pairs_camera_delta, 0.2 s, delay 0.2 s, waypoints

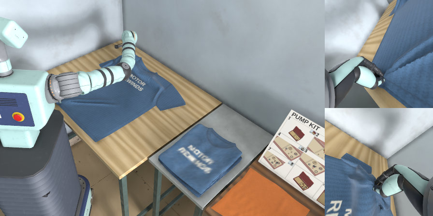R -228 -333 1835, -5 72 69, -24 -68 70, 1, tips 12 35 103, 16 48 105, 2 49 104. L -583 -38 1675, -5 72 70, 27 68 -68, 0, tips 13 -36 102, 17 -48 104, 4 -47 104. Base. Camera 1174, 5 -72 -69

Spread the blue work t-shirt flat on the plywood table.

R: position x=+0 y=+0 z=+0 rotation rx=+0.1 ry=+0.1 rz=-0.3 grip=-1 thumb thumb_x=+4 thumb_y=+27 thumb_z=-15 index index_x=+1 index_y=-20 index_z=-10 middle middle_x=+1 middle_y=-9 middle_z=-4 | L: position x=-1 y=+2 z=+2 rotation rx=+0.0 ry=+0.2 rz=+0.4 thumb thumb_x=+3 thumb_y=-24 thumb_z=-14 index index_x=+0 index_y=+18 index_z=-9 middle middle_x=+0 middle_y=+8 middle_z=-4 | base forward=+0 left=+0 turn_left=+0.0
